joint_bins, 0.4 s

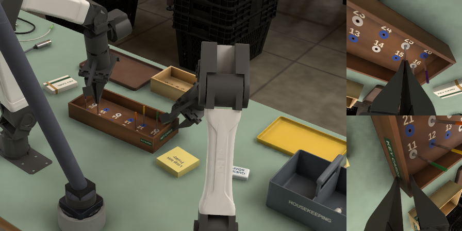R joints 38 31 92 30 68 39, 375 56 38, 11 56 -82, -10 83 55, 18. L joints 10 -8 124 53 98 35, 298 256 65, 21 10 -97, -44 90 0, 3. Camera -612 -701 875, 66 51 -54, 63 -77 5

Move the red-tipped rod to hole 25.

128 128 128 128 128 128 56 128 129 128 128 128 129 60
